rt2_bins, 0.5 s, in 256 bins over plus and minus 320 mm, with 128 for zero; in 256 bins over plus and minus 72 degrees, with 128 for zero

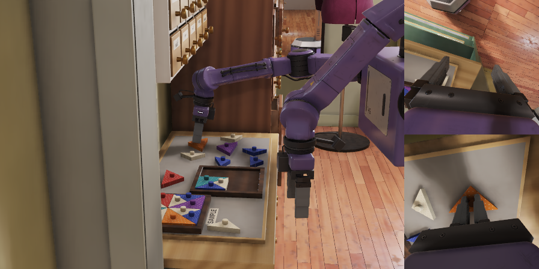R 607 -416 41, 16 -2 -99, -10 -100 1, 15. L 390 310 124, 0 0 -100, 0 100 0, 94. Base. Camera 612 1492 666, -1 -95 -31, -100 2 -2

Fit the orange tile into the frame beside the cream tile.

0 123 146 143 128 128 138 221 128 128 128 128 128 128 0 128 128 128
